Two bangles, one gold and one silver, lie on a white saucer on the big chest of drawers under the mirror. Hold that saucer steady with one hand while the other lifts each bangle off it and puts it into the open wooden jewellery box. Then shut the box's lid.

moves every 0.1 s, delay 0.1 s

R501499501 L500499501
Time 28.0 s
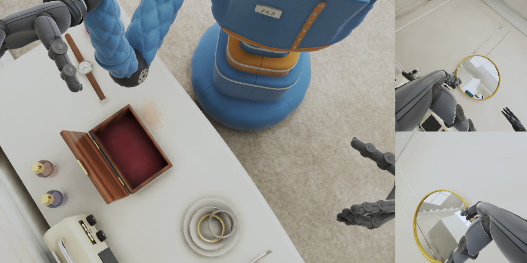C582 R440626289518487403409460489096t517487622i529606624m506607625r482607621e456719326 L560659259405489528523531592096t517513622i529394624m506393625r482393621e644734303

Lm500502500
Lm500519499r501511502
R500498502 L501498502m500544486r504542495
Li500501500m500555464r505563468
Lm500542457r504552450
Lm500519469r501525456
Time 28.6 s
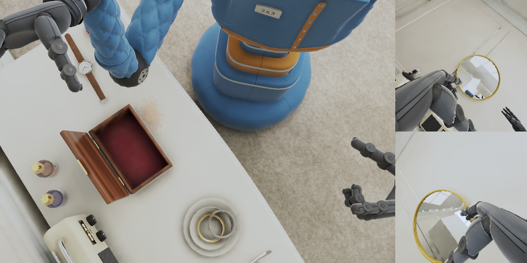C582 R440626289518487403409460488096t517487622i529606624m506607625r482607621e456719326 L560659259405489528523531592076t517513622i529395624m506446601r487449604e644734303

L500499501r500505478
Lm500502494r500501493
Lm500500495r500499495
hold
Rr501490501
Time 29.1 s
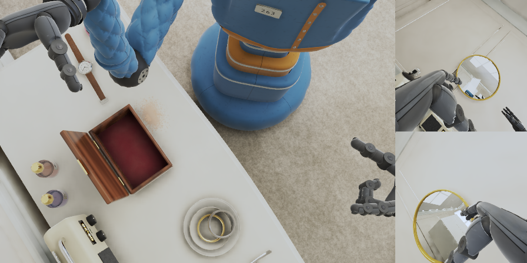C582 R440626289518487403409460488096t517487622i529606624m506607625r482607621e456719326 L560659259405489528523531592070t517513622i529395624m506457577r487461569e644734303

Rr504458495
Rr505437468
Rr504448448
Rr501476454
Rr500496476
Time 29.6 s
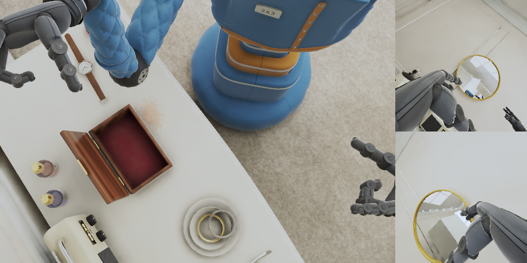C582 R440626289518487403409460489096t517487622i529606624m506607625r487544592e456719326 L560659259405489528523531592071t517513622i529395624m506456575r487460567e644734303

Rr500500492
Li500501501
R505503499501500501500t500506502i499494501m500494500 L500502500498500499500t500494502i499511502
R512510495503500502500t500511502i499489501m500488500 L498507499495501498500t500489502i498517502
R520517489506499504500t500512502i499489501m500488500 L497513496491501496500t500488501i499514500
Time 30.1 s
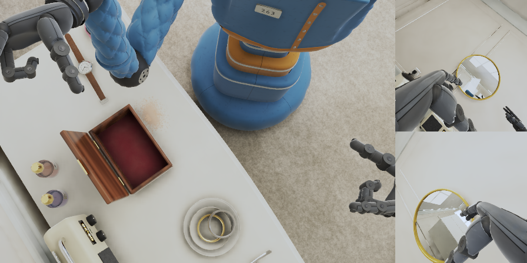C582 R441627289518488402410459488096t517490623i529602625m506604625r487540567e456720326 L560660258404491528524533591065t517510623i528402625m506456575r487460567e644734303

R525522485508499505500t500512500i499488500m500488500 L495517494488502495500t500488500i499509499
R530526483509499506500t500509499i499488500m500488500 L494521493486502494500t500490500i499509500
R533530480510499506500t500509499i499489500m500488500 L493524492484502493500t500488500i499512500
R534531479511499507500t500511500i499489500m500488500 L493526492483502493500t500488500i499512500
R534532479511499507500t500513500i499488500m500488500 L492527492483503493500t500490500i499512500
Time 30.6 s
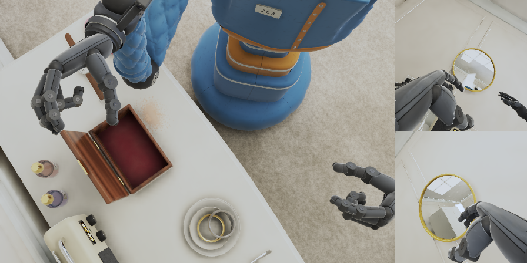C582 R456642279520506402414453480060t517507623i527583625m506584625r487540567e461728327 L556673254406509532531552580036t517491624i526421625m506456575r487460567e639737303

R534533479512498507500t500512500i499488500m500488500 L492528492483503493500t500491500i499512500
R533534478512498507500t500510500i499489500m500489500e507514505 L492528492483502493500t500492500i499512500
R531534478512499508500t500509500i499494500m500495500e500511507 L493529492484502492500t500492500i500506500
R530535478512499508500t500498500i500498500m500499500e496508507 L492529492484502492500t500490500i500504500
R529536478513498507500t500508498i500494498m500494498r500501499e497506505 L492529492483502493500t500498500i500502500
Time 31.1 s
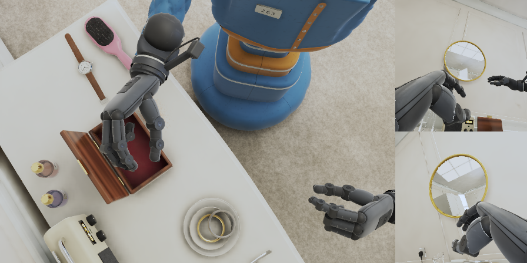C582 R474662266519531407422447467029t517523624i525568625m506569625r487540567e466736329 L552690249410531530543568559015t517478624i525437625m506456575r487460567e632739303

R528537478513498507500t500501500i500499500m500498500r500501500e503506503 L492531492483502493500t500492498i499511497m500500499r500500498
R527537478513499508500t500504500e507506501 L492531492483502492500t500498500i500501500m500501500r500500499
R527538477513498508500t500505500i500498500m500498500r500500499 L492532493483502492500t500496500i500498500m500500501r500500501
R526538477513498508500t501517496i499492498m500492497r500500497e507503499 L492532493483502493500t500498500m500500501r500500501
R524539477513498508500t500502500i500499500m500499500r500499500e500497498 L492533492483502493500t501491498i500508497m500500499r500500499
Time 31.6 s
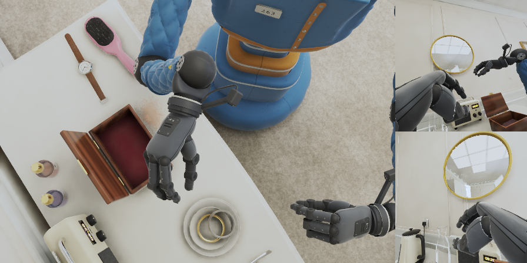C582 R488682255516553416430446453023t517527623i525566625m506566624r487541566e468739330 L548706244416549522554576537007t517472623i525440625m506457575r487460566e627739302

R521540477514499509500t500495501i500504501m500503501e498495497 L492533492483502492500t500498500i500499500m500500499r500499500
R519541476514499509500r500500502e505496495 L492534493484502492500r500500501
R519541476514498508500e503493494 L493533494484502493500m500500501r500500501
R518542477514498508500i500501500e501489493 L493531495485502493500
R514540478514499509500e506491493 L494526495488502494500
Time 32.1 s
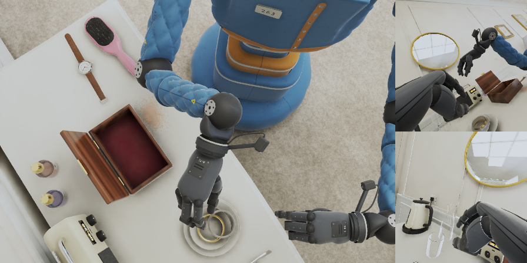C582 R500708240506576436441451436023t517527623i525566625m506566624r487540567e469737328 L544728238425566506566575508004t517468623i525438625m506456575r487460567e623739301

R511538480513498508500e512495493 L495522496490502495500
R509534483511498507500e513497493 L496518497491501496500
R507529486509499506500e512497494 L497514498493500497500
R506522489508499504500 L498508500496500498500
R505516491506499503500 L499502501
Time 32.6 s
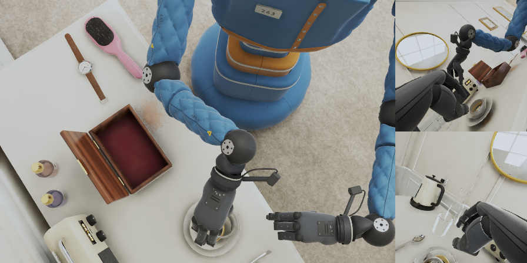C582 R505727231496588453448458426024t517527623i525567625m506566624r487540567e474734325 L542739236430571497571570495005t517469623i525438625m506456575r487460567e620739301

R503510495503500502500
R501503499501500501500
R500499501
L500498502
hold
hold
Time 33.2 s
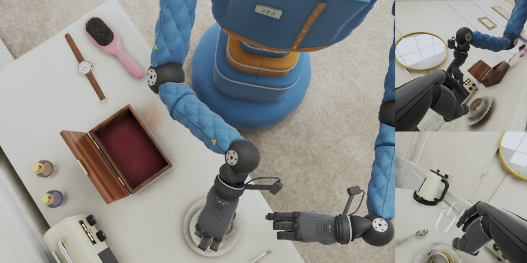C582 R506733228494591458450461423024t517527623i525567625m506566624r487540567e477733324 L542740235430572496572569494005t517469623i525438625m506456575r487460567e620739301

hold
R499497503 L500497503
hold
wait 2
Re498496498
R501498501e490488496
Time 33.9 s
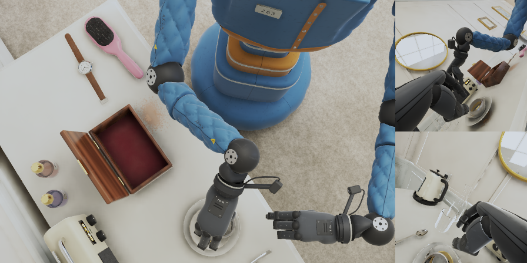C582 R506732229494591458450461423024t517527623i525567625m506566624r487540567e476733324 L542739236430572496572569494005t517469623i525438625m506456575r487460567e621739301

Re483480495
Re481475495
Re482474495
Re484473495
Re487472496
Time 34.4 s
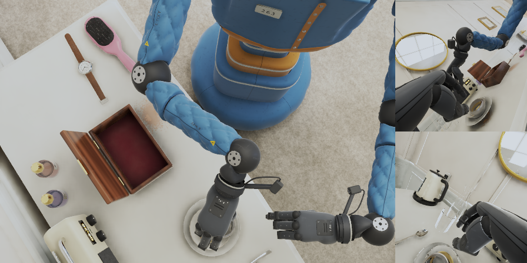C582 R506732229494590458450461423024t517527623i525567625m506566624r487540567e468723322 L542739236430572496572570494005t517469623i525438625m506456575r487460567e621739301

Re489471496
Re491471497
Re493471497
Re496471497
Re497470498
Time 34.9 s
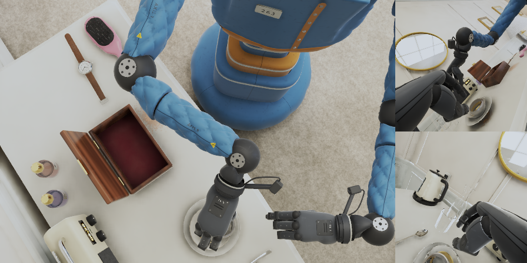C582 R506732229494590458450461423024t517526623i525567625m506566624r487540567e462707320 L542739236430572496572569494005t517469623i525438625m506456575r487460567e621739301

Re498469499
Re502470498
hold
R500498501e503492499
hold
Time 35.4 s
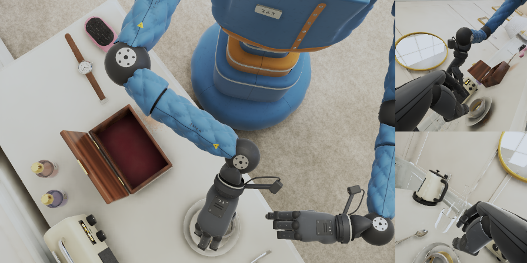C582 R506732229494590458450461423024t517527623i525567625m506566624r487540567e461693319 L542739236430572496572569494005t517469623i525438625m506456575r487460567e621740301

hold
hold
hold
R500498502 L500498501
R500497502e500503499 Le499501497
Re500505498 L500497502499500500500e500505495
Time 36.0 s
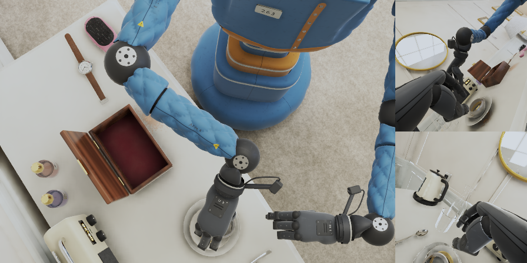C582 R506732229494591458450461423024t517526623i525567625m506566624r487540567e461692319 L542739236430572496572570494005t517469623i525438625m506456575r487460567e620739301

Re499507497 Le501509495
Re499508496 Le500510493
Re498509496 Le501512492
R500497501e498510495 Le501513491
Re498511495 Le501515491
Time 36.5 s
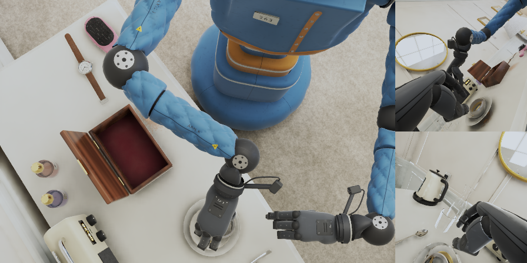C582 R506732229494591458450461423024t517526623i525567625m506566624r487540567e459695318 L542739236430572495572569494005t517469623i525438625m506456575r487460567e622745299

Re498512495 Le500515490
Re498512495 Le500514490
Re498511495 Le500514490
Re498511494 Le500514489
Re499513494 Le500514489
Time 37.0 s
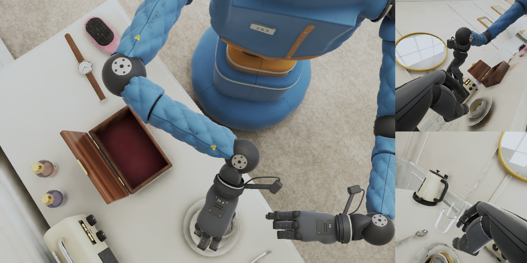C582 R506732229494591458450461423024t517527623i525567625m506566624r487540567e458701316 L542739236430572495572569494005t517469623i525438625m506456575r487460567e623754294

Re499513494 Le500513489
Re499511494 Le499513489
R500499502e500510495 L500499501e499512490
Re500509495 Le499509492
R500499501
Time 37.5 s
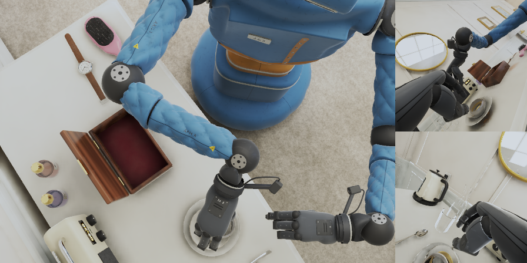C582 R506732229494591458450461423024t517526623i525567625m506566624r487540567e456706313 L542739236430572495572569494005t517469623i525438625m506456575r487460567e624762289

R500500501e501505497 L500499502e498503497
Le498502498
hold
hold
hold
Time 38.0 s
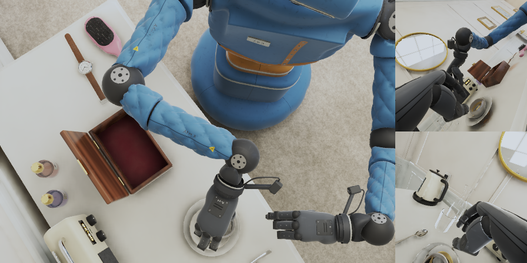C582 R506732229494591458450461423024t517526623i525567625m506566624r487540567e456708312 L542739236430572495572569494005t517469623i525438625m506456575r487460567e624764287

hold
R500503501 L496502494
R500505501 L492503487
R499507500 L487504480
R499508500 L484506476
R499509500 L481511475500500500500
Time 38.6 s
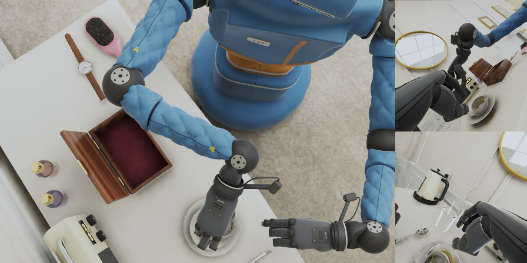C582 R506734229494591458450461423024t517526623i525567625m506566624r487540567e456709312 L539740232430571495572570494005t517469623i525438625m506456575r487460567e620761286

R499508501 L479517477
R499507501 L479524485
R500506501 L482528493
R500505501 L485528498
R500503500 L486524501
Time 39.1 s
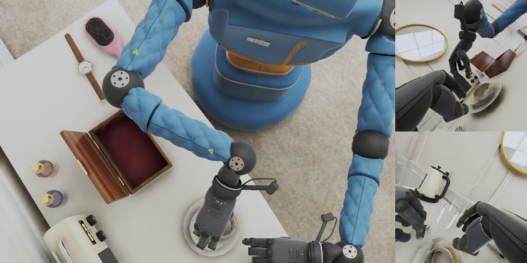C582 R505739228494591458450461423024t517526623i525567625m506566624r487540567e455712312 L528752220430571496571570493005t517469623i525438625m506456575r487460567e608755283

R500501500 L487518501
L488513501
L491509501500500500500
L494506502
L497502502
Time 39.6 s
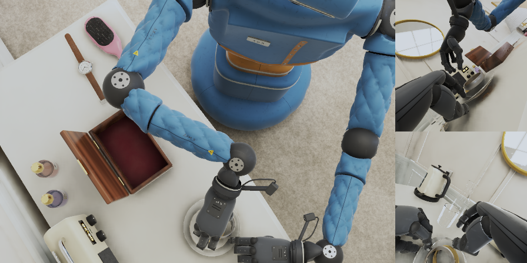C582 R505740228494591458450461423024t517526623i525567625m506566624r487540567e455712312 L521762219430571496572570494005t517469623i525438625m506456575r487460567e602756285

R500499502
Lt500502501
R500499501 L500500502t499503501
R500500501 Lt500500501i500502501
R500505500 Lt500497500i500504500
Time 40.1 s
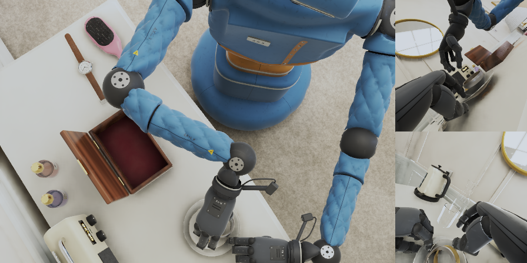C582 R505740228494591458450461423024t517527623i525567625m506566624r487540567e455713312 L520763219430571496571570494003t517467623i525438625m506456575r487460567e601755285

R499512500500501501500 Lt500496500i500505500
R499518500 Lt499496500i499506500
R499521500e501508498 Lt500497500i500505500
R499520500e501509498 Lt500497500i500500499
R500516500e501510498 Lt500496500i500499499
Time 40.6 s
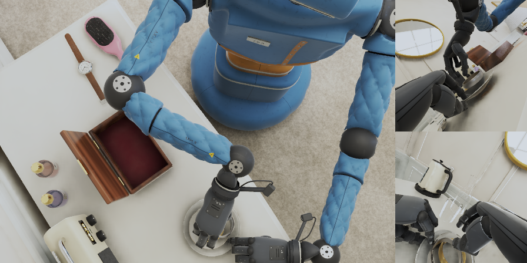C582 R505749227493591458450461423024t517526623i525567625m506566624r487540567e455716311 L520763219430571496572570494000t517462623i524444626m506456575r487460567e601756285

R500512500 Lt500498499i499506498m500500499r500500499
R500509501 Lt500496498i499510497m500500497r500500497
hold
Lm500500497r500500497
Lt501495498i499507498m500500497r500500497
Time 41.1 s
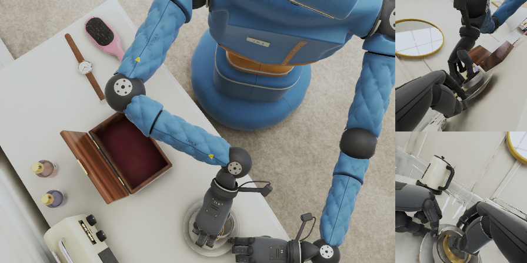C582 R505755227493591458450461423024t517526623i525567625m506566624r487540567e455719311 L520763219430571496571570494000t516461623i524446624m506456573r487460564e601756285

Lm500500497r500500497
Lm500500497r500500497
hold
R501499500 Lm500500497r500499498
hold
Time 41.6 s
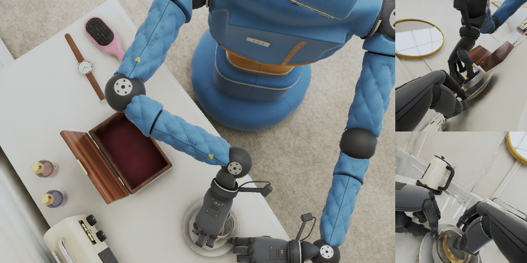C582 R505755227493591458450461423024t517526623i525567625m506566624r487540567e455719311 L520763219430571496571570494000t516461623i524446625m506456568r487460560e601756285

hold
Lm500499498r500499498
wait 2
Rt500505500i499494500m500495500
hold
Ri499494500m500495500
Rt500504500i499494500m500495500
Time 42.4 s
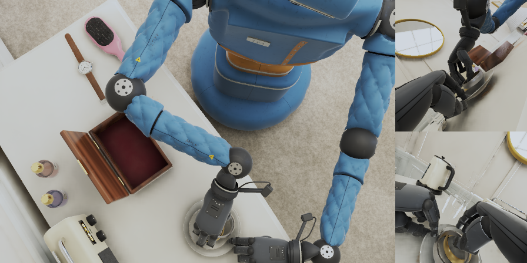C582 R505755227493591458450461423017t517530623i525563625m506563625r487540567e455719311 L520763219430571496571570494000t516461623i524446625m506455565r487458557e601756285

Rt500504500i499494500m500495500
Rt500504500i499494499m500495500
Rt500504500i499494499m500495500
Rt500504500i500497500m500495500
Rt500501500i500499500m500499500
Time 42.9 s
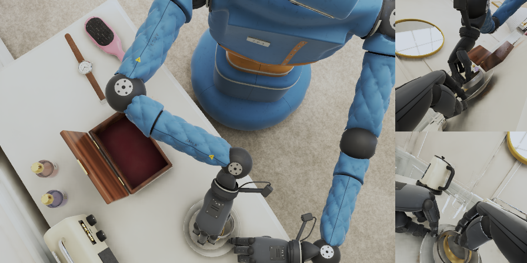C582 R505755227493591458450461423004t517534624i524555625m506556625r487540567e455719311 L520763219430571496571570494000t516461623i524446625m506455565r487458557e601756285

Rt500505498i500497498m500499498r500500499
Rt501509497i500495498m500498498r500500497
Rt501510497i500495498m500497498
Ri500494498m500497499r500500497
Rr500500497
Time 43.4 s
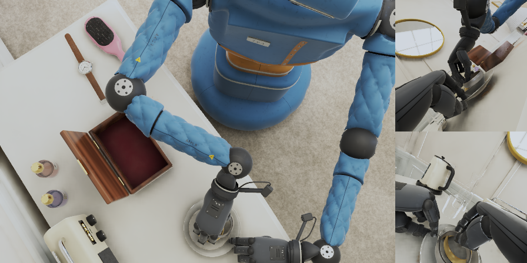C582 R505755227493591458450461423001t517537623i524554625m506553623r487540564e455719311 L520763219430571496571570494000t516461623i524446625m506455565r487458557e601756285

Rt501509497m500497499r500500497
Rr500500497
Rr500500497
R500494501
R500485502i499493498r500501497
R498475504
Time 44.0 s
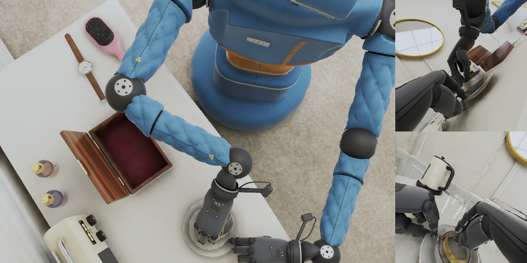C582 R505754227493591458450461423000t517537623i524554625m506553624r487541559e455719311 L520763219430571496571570494000t516461623i524446625m506455565r487458557e601756285

R494468508500499499500
R485469515501496500500i500495498r500501499e480486514
R475475525501491502500e467487524
R467482533501488503500e457492534
R463488537501488503500
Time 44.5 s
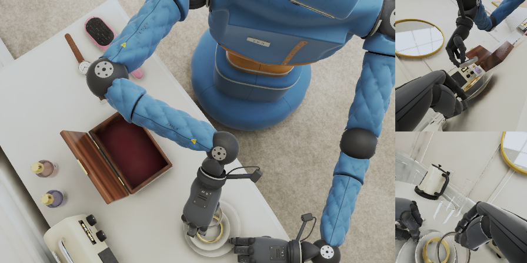C582 R497740235495591458458460419000t517537623i524553624m506553624r486542557e446712317 L520763219430571496571570494000t516461623i524446625m506455565r487458557e601756285

R462492538502488503500
R462495538502488503500
R462497538501488503500
R462498538502488503500
R462499538502488503500e474509559
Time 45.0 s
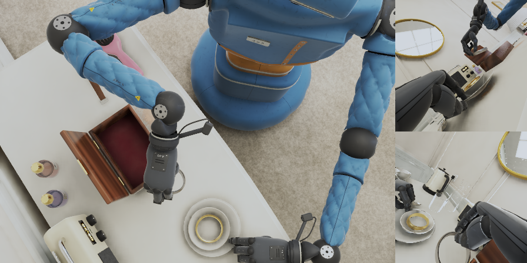C582 R478737253499591459477460411000t517537623i524553624m506553624r486542556e422714344 L520763219430571496571570494000t516461623i524447625m506455565r487458557e601756285

R462500537501488502500e479508563
R464501536501489502500
R467502533502490503500
R471502529502491503500
R476502524501492502500
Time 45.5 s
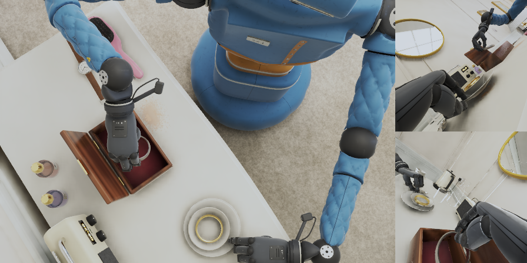C582 R458738273502592461498461408000t517537623i524553624m506553624r486542556e412720377 L520763219430571496571570494000t516461623i524447625m506455565r487458557e601756285

R481501520501494501500
R485500516501495501500
R490499511
R496499505500499501500
hold
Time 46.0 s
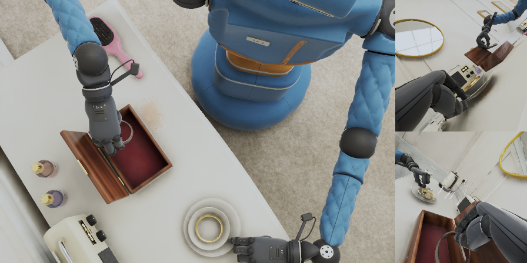C582 R447739283504593463509462408000t517537623i524553624m506553624r486542556e413724392 L520763219430571496571570494000t516461623i524447625m506455565r487458557e601755285

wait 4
R502498501
hold
hold
hold
R502506500
R502514500
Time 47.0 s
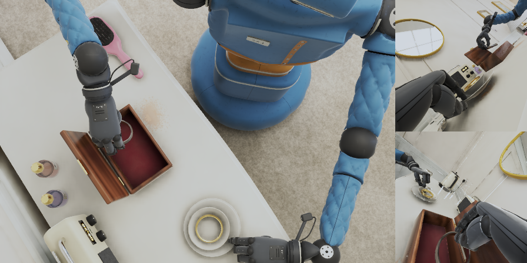C582 R447739283504593463510463408000t517537623i524553624m506553624r486542556e413724392 L520763219430571496571570494000t516462623i524447625m506455565r487458557e601756285

R501521500
R501525500
R502527501
R502525501
R501522501
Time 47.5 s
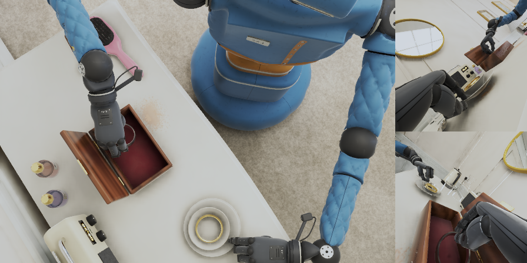C582 R448751282504593463510463408000t517537623i524553624m506553624r486542556e413725394 L520763219430571496571570494000t516461623i524447625m506455565r487458557e601756285

R501518501
R501513501
R501509501t502509497m500496498r500501500
R501504501
Rt502506498i500495498
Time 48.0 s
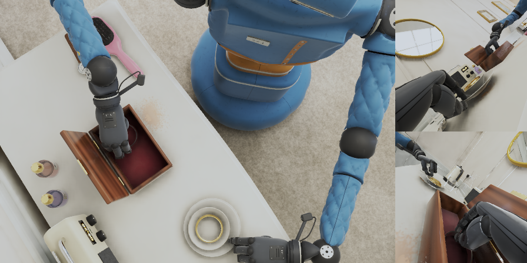C582 R448761283504593463510462408000t517537623i524553625m506554624r486543556e413726395 L520763219430571496571570494000t516461623i524447625m506455565r487458557e601755285

R501499501t502505499i500496498m500496498
Rt501505499
Rt501504499i500497499m500497498
Rt500501500i500499500m500499500
Rt500499500i500500501m500501500
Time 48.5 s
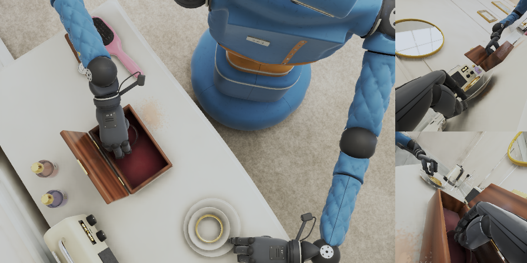C582 R448762283504593463510463408000t518537623i524554624m506554624r486543556e413726395 L520763219430571496571570494000t516461623i524447625m506455565r487458557e601755285

Ri500501500m500501500
Rt500498500i500501500m500502500
Rt500497500i500502500m500502500
Rt500493500i501507499m500507500r500499502
Rt499487501i501511500m500510500r500499505
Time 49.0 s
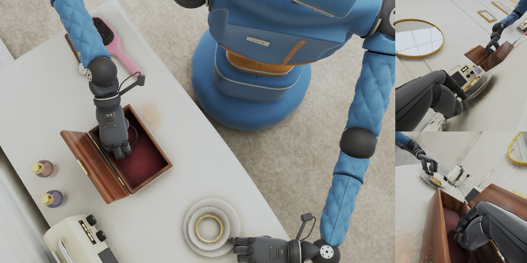C582 R448762283504593463510463408004t518536623i524556625m506556625r486543556e413726395 L520763219430571496571570494000t516461623i524447625m506455565r487458557e601755285

Rt499485501i501509500r500499505
Rt499486501m500505500r500499505
Rt499487501r500499505
Rt499488501r500499504
Rt499488501r500499503
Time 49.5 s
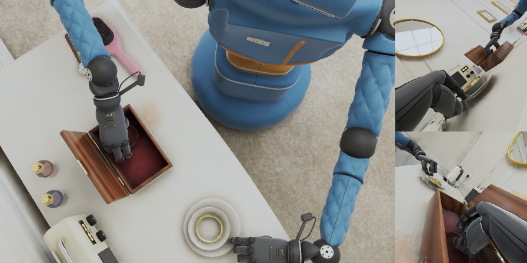C582 R448761282504593462510462408023t517527623i525566625m506566625r487541563e413726395 L520763219430571496571570494000t516461623i524447625m506455565r487458557e601755285

hold
R500500501t498489501
R500494501
R501486501
R501474501t499497501
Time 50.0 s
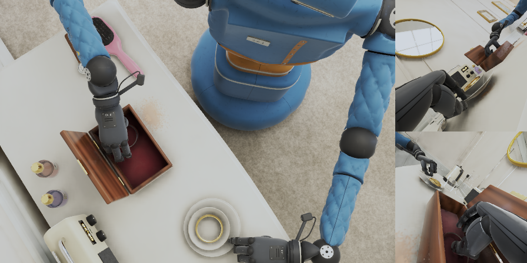C582 R448759283504593463510463408033t516517623i525566625m506567625r487540566e413726395 L520763219430571496571570494000t516461623i524447625m506455565r487458557e601755285

R502464500500500500500t501507501
R507459494t501511500
R515460486500501500500
R526474475499502500500
R533490466498504500500e500488448
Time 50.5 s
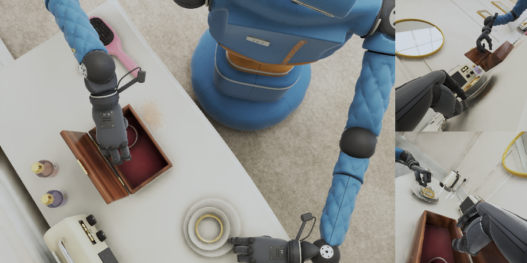C582 R450743279504593463509463408026t517524624i525566625m506567625r487540566e412723388 L520763219430571496572570494000t516461623i524447625m506455565r487458557e601755285

R536499462498504500500
R537500462497504501500t500501500
R537502463498504501500
R537502463498504500500
R537502462497503500500e522494447
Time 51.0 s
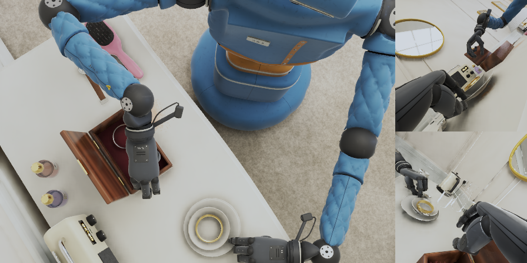C582 R471741257500592460502460408024t517526624i525567625m506567625r487540566e416718359 L520763219430571496571570494000t516461623i524447625m506455565r487458557e601756285

R537502462497503500500
R537501463498504500500
R536502464498504500500
R533502466498503500500
R529502470498503501500
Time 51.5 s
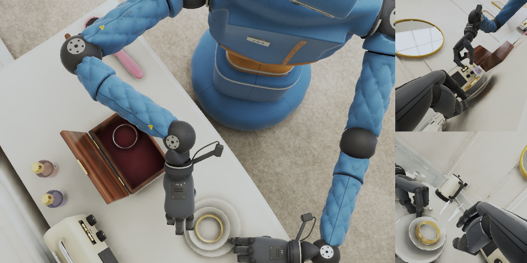C582 R490743236498590457496457410023t517527624i525567625m506567625r487540566e430716332 L520763219430571496571570494000t516461623i524447625m506455565r487458557e601756285

R525501474498502501500e529499472
R522500478498502500500
R517499483
R513500488499501500500
R507499494
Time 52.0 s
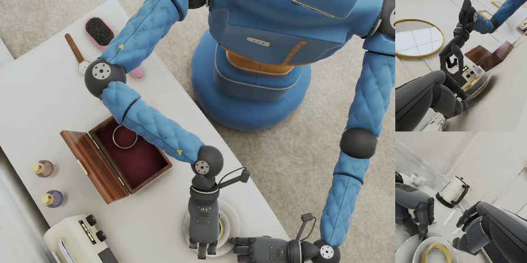C582 R502744223496589456492455411023t517527624i525567625m506567625r487540566e444716318 L520763219430571496571570494000t516461623i524447625m506455565r487458557e601756285

hold
hold
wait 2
R499499501
hold
hold
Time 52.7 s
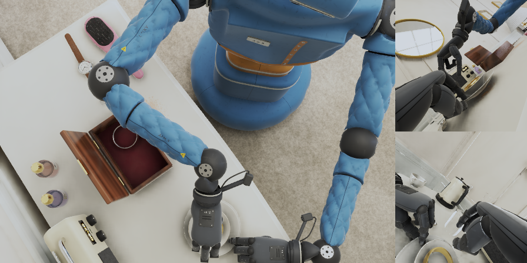C582 R503744222496589455492455411023t517527624i525567625m506567625r487540566e446717317 L520763219430571496571570494000t516461623i524447625m506455565r487458557e601756285

hold
R500505500
R500512499
R500519498
R500521498
R500520499e502510498
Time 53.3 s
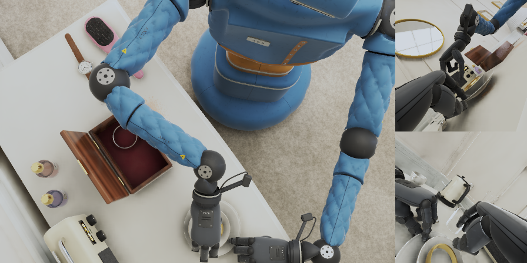C582 R502749221496589455492455411023t517527624i525567625m506567625r487540566e446720317 L520763219430571496571570494000t516461623i524447625m506455565r487458557e601756285

R500517499e502508498
R500513500
R500510501
hold
hold
